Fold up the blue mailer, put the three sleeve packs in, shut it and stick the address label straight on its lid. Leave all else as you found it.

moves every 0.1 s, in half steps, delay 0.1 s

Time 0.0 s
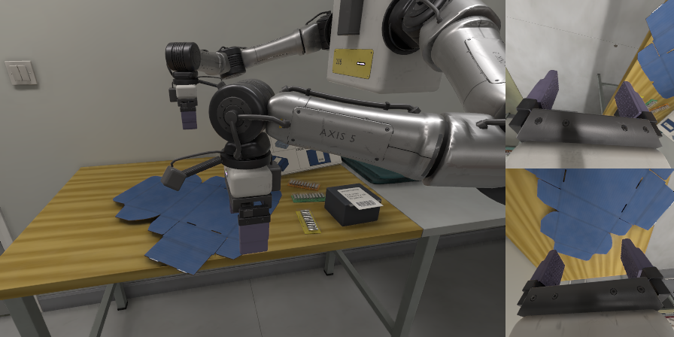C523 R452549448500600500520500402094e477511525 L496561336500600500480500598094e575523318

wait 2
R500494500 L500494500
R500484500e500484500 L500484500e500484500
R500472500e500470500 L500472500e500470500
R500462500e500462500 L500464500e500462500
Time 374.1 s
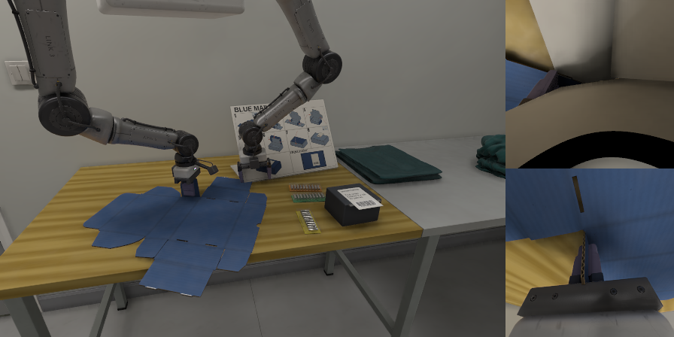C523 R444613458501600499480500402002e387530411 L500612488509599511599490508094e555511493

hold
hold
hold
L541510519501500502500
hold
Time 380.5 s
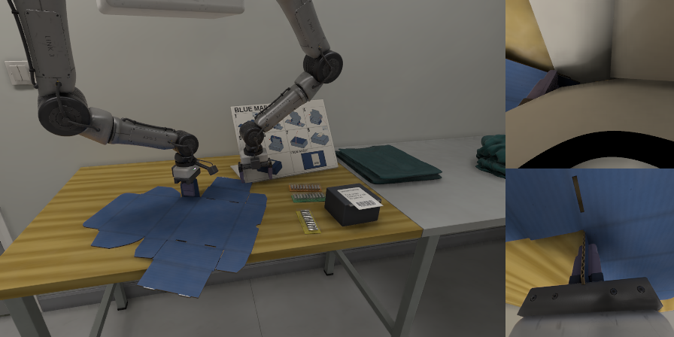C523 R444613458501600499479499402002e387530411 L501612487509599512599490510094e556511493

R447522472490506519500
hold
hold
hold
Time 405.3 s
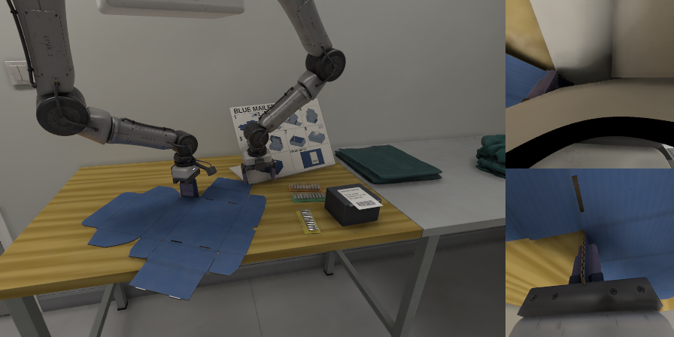C523 R443613457501600499475499403002e386530412 L504612486506599514598491518094e558510492

hold
hold
hold
hold
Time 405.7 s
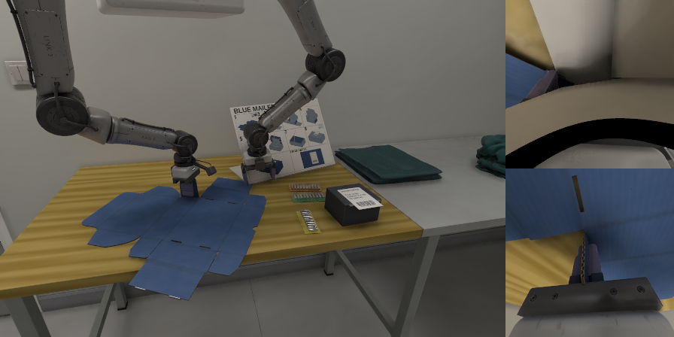C523 R443613457501600499475499403002e386530412 L504612486506599513598491518094e558510493

R451522475
hold
hold
L539508520
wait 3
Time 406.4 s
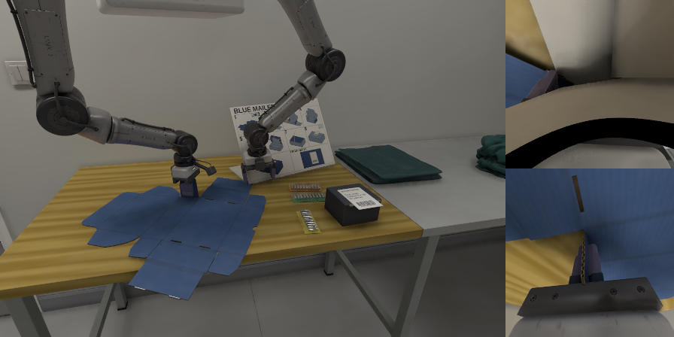C523 R443613457501600499475499403002e386530412 L504612486506599513598491518094e558510493

hold
hold
hold
hold
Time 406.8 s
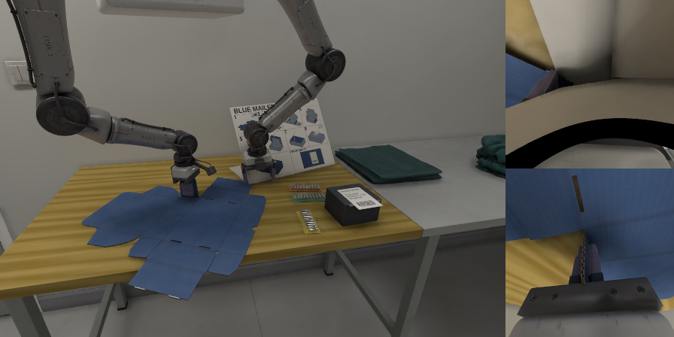C523 R443613457501600499475499403002e386530412 L504612486506599513598491519094e558510493

hold
hold
hold
hold
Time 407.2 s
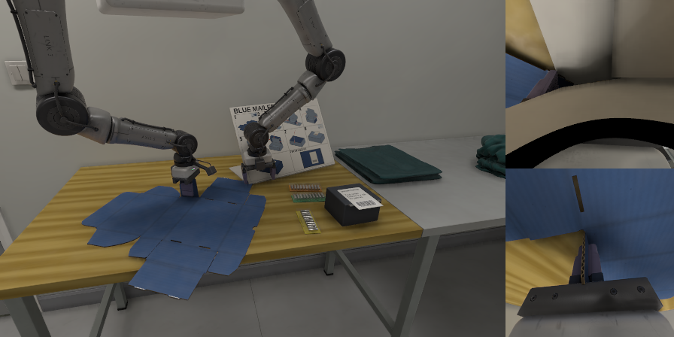C523 R443613457501600499475499403002e386529412 L504612486506599513598491519094e558510493

hold
hold
hold
hold
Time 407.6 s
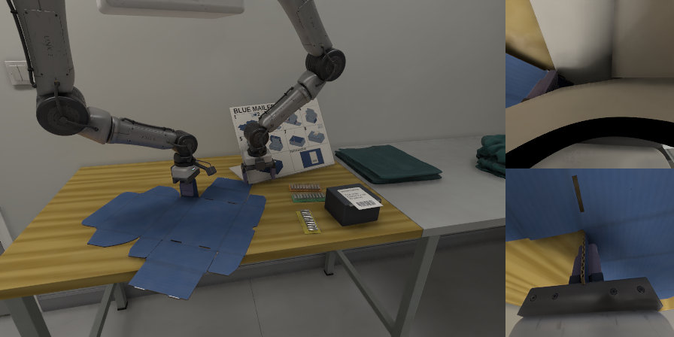C523 R443613457501600499475499403002e386530412 L504612486506599513598491519094e558509493

hold
hold
hold
hold
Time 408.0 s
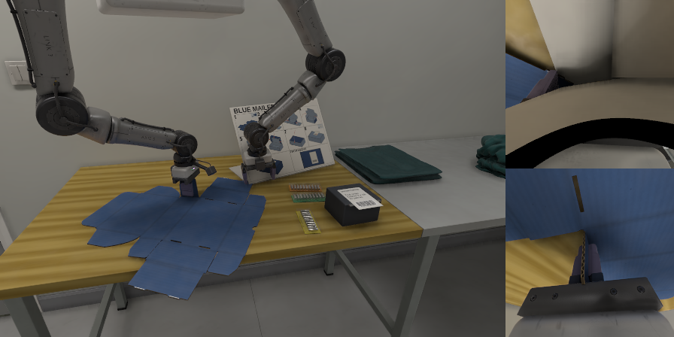C523 R443613457501600499475499403002e386529412 L504612486506599513598491519094e558510493

hold
hold
hold
hold
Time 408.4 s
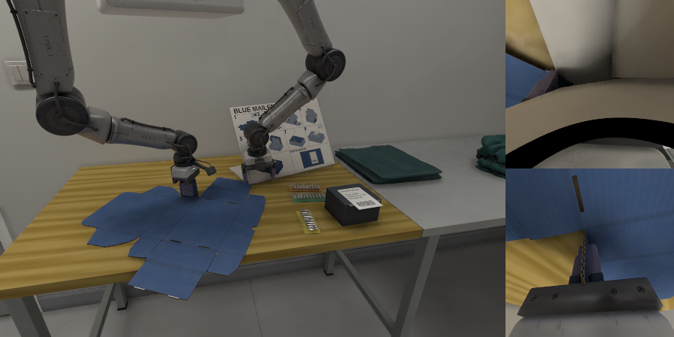C523 R443613457501600499475499403002e386529412 L504612486506599513598491519094e558509493

hold
hold
hold
hold
hold
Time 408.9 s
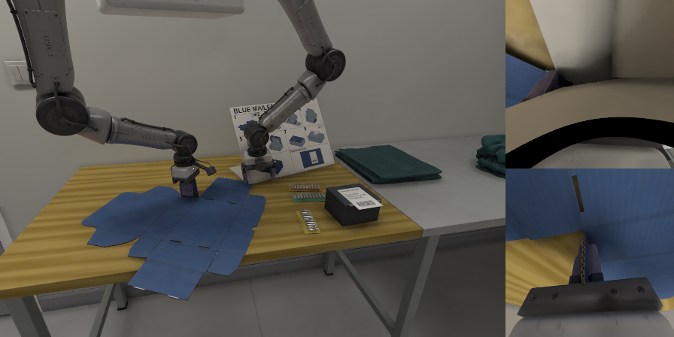C523 R443613457501600499475499403002e386529412 L504612486506599513598492519094e558509493

hold
hold
hold
hold
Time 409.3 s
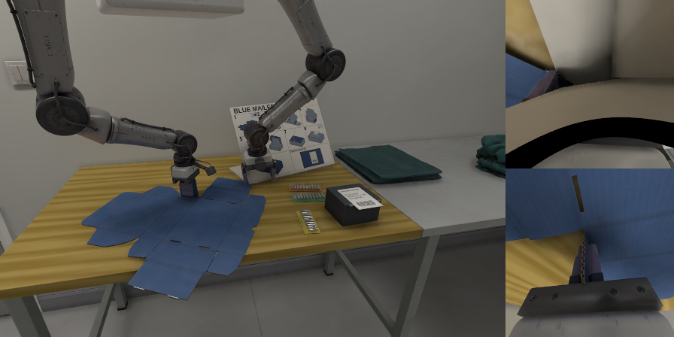C523 R443613457501600499475499403002e386529412 L504612486506599513598491519094e558509493

hold
hold
hold
hold
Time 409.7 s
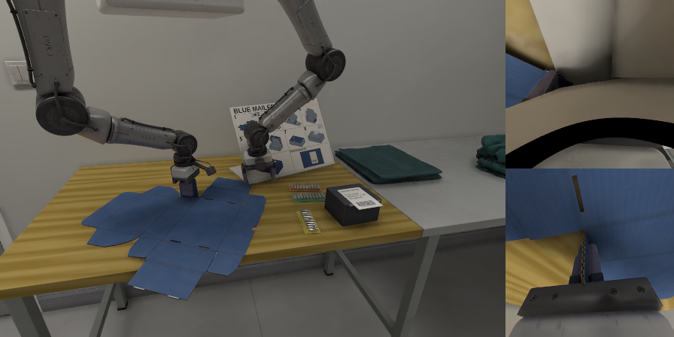C523 R443613457501600499475499403002e386529412 L504612486506599513598492519094e558509493

hold
L539508520
L539508520
R452522473
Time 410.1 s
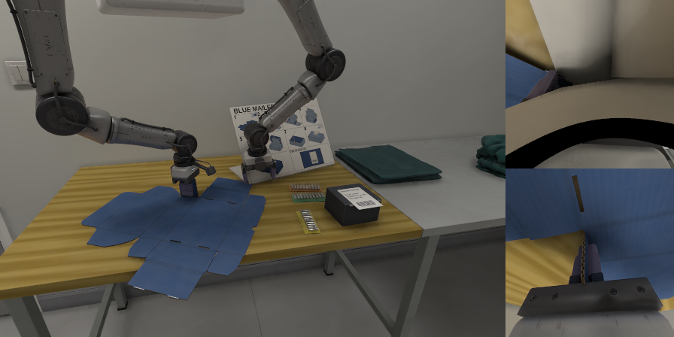C523 R443613457501600499475499403002e386529412 L504612486506599513598492519094e558509493

hold
L541508519
hold
L542508521
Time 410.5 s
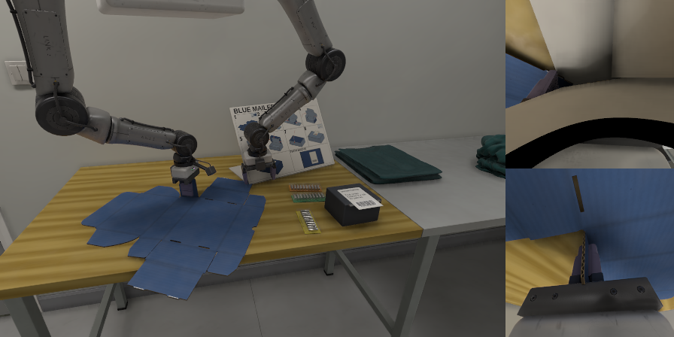C523 R443613457501600499475500403002e386529412 L504612486506599513598492519094e558509493

hold
L542508521
R450520473
hold
